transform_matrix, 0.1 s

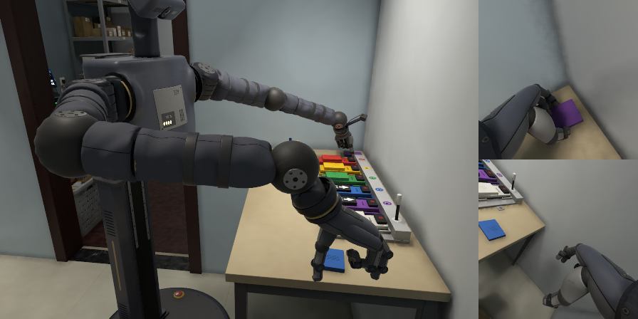R 671 -261 982, 0 -1 -100, 82 57 0, 79, tips 15 0 125, 24 93 126, 6 94 126, -10 40 66, -21 39 60. L 505 813 835, 34 9 -93, 26 -96 0, 30, tips 16 -16 124, 15 -77 125, 6 -44 70, -9 -40 62, -21 -40 56. Base. Camera 730 -745 1346, -44 83 -34, 89 46 -1
right matrix: -0.573 0.820 0.000 0.671 0.820 0.573 -0.006 -0.261 -0.005 -0.004 -1.000 0.982; gripper: 0.079; thumb: 0.015 0.000 0.125; index: 0.024 0.093 0.126; middle: 0.006 0.094 0.126; ring: -0.010 0.040 0.066; little: -0.021 0.039 0.060
left matrix: 0.901 0.263 0.344 0.505 0.248 -0.965 0.089 0.813 0.356 0.005 -0.935 0.835; gripper: 0.030; thumb: 0.016 -0.016 0.124; index: 0.015 -0.077 0.125; middle: 0.006 -0.044 0.070; ring: -0.009 -0.040 0.062; little: -0.021 -0.040 0.056
base: 0.000 0.000 0.000

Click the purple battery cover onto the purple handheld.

right matrix: -0.573 0.819 0.000 0.671 0.819 0.573 -0.006 -0.261 -0.005 -0.003 -1.000 0.982; gripper: 0.080
left matrix: 0.901 0.263 0.344 0.505 0.247 -0.965 0.089 0.813 0.356 0.005 -0.935 0.837; gripper: 0.015; thumb: 0.019 -0.061 0.107; index: 0.021 -0.032 0.107; middle: 0.006 -0.044 0.067; ring: -0.010 -0.040 0.060; little: -0.021 -0.040 0.054
